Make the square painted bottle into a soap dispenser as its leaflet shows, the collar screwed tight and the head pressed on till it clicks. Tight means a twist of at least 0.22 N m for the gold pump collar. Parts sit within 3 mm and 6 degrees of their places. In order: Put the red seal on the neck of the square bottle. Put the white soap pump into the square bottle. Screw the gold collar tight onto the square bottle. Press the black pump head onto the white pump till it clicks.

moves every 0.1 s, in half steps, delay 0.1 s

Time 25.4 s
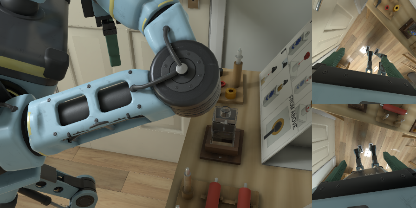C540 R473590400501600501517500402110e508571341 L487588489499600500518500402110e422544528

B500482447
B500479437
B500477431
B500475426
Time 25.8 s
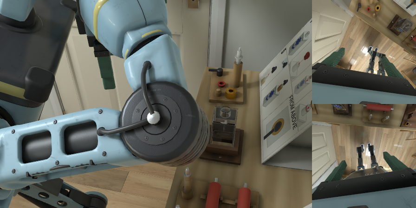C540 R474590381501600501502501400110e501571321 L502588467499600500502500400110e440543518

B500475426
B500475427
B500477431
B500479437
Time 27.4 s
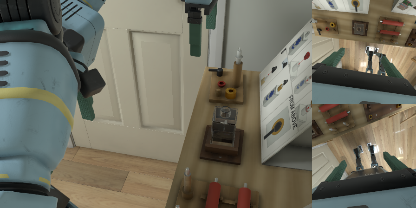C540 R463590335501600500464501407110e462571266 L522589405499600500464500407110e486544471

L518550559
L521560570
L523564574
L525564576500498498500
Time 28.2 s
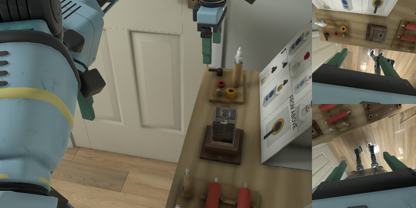C540 R463590335501600500464501407110e462571266 L531615434503600499466500406087e480570491

L527566576497494490460
L527566576499494490472
L525566576499496490500
L525566576499496490500e459590513
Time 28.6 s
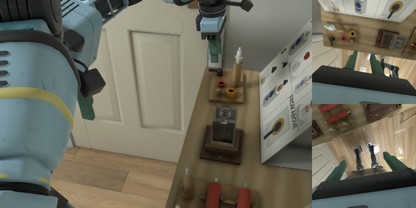C540 R463590335501600500464501407110e462571266 L536629450510599496469500405038e474591498

L527564576497494488500
L527564578499494488500
L525564574499496490500
L524572566499496490500
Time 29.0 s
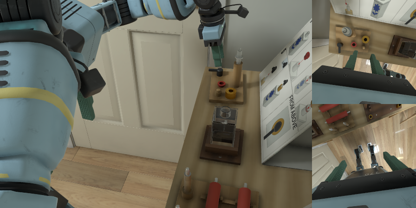C540 R463590335501600500464501407110e462572266 L542643466519598494472500404038e465609500

L520578555499496492500
L512572535
L507562518500498498500
L504546506
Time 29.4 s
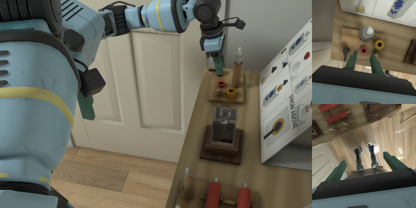C540 R463590335501600500464501407110e462571266 L545659476522597493474500404038e460618499

L502528502
L500512500
hold
hold
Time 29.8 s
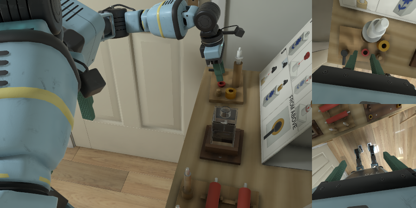C540 R463590335501600500464501407110e462571266 L546665477523597494474500403038e459620499

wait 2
L500506496
L502514494
L503522492
L502526494
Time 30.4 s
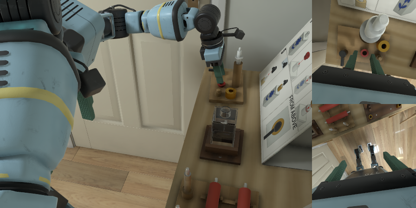C540 R463590335501600500464501407110e462571266 L546667476523597494474500403038e459621499

L500524496
L500516498e498498502
L500508500
hold
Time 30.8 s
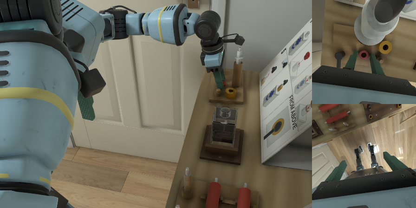C540 R463590335501600500464501407110e462572266 L546671475523597494474500403038e459621499

hold
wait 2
L500500500500500500485
hold
hold
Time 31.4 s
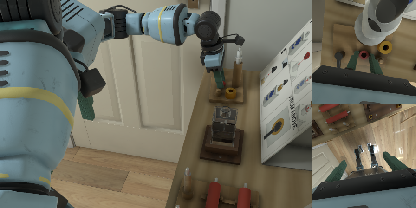C540 R463590335501600500464501407110e462572266 L546671475523597494474500403027e459621499

hold
L500494500
L500482500500500500496
L499468490
L496458476
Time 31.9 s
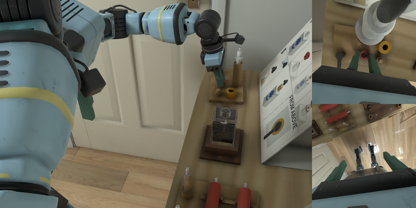C540 R463590335501600500464501407110e462572266 L546669475523597494474500403026e459620499

L495454454
L491456429
L490456413
L488454409
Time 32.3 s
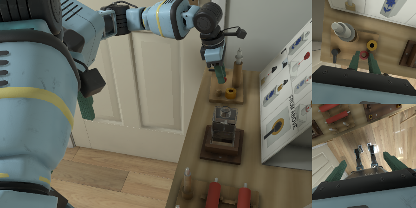C540 R463590335501600500464501407110e462572266 L545660466523597494474500403026e462617499

L488454409
L488454407498502500500
L490456409
L490458413e549346479
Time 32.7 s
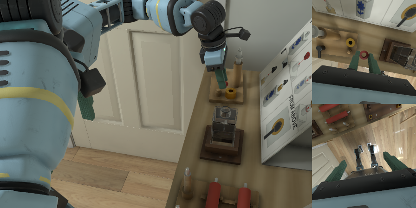C540 R463590335501600500464501407110e462572266 L542650446523597494474501403026e471603499

L488456411
L486458407
L488456409
L489462417
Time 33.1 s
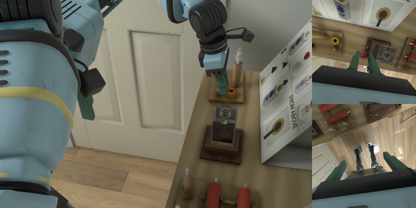C540 R463590335501600500464501407110e462571266 L539641428523597495474501403026e482572491

L491470429
L493482449
L496496468
L499510484
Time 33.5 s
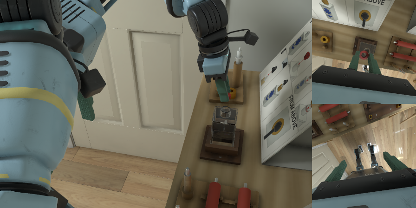C540 R463590335501600500464501407110e462571266 L537635413523597494474500403026e488559480

L500514494
hold
hold
hold
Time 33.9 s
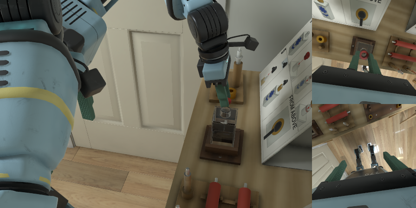C540 R463590335501600500464501407110e462571266 L537637411523597494474500403026e490558478

hold
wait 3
L502510500
L502520500
L502524500
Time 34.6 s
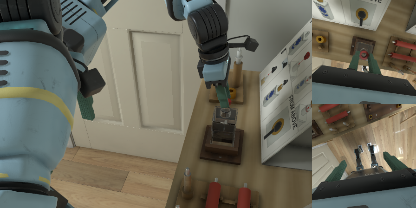C540 R463590335501600500464501407110e462571266 L537638411523597494474500403026e490558478

L500520500
L500516500
L500514500
L500508500
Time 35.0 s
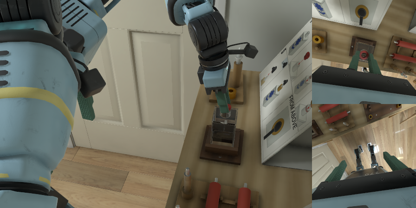C540 R463590335501600500464501407110e462571266 L538642411523597494474500403026e492559477

hold
hold
L500504500
L500508500
hold
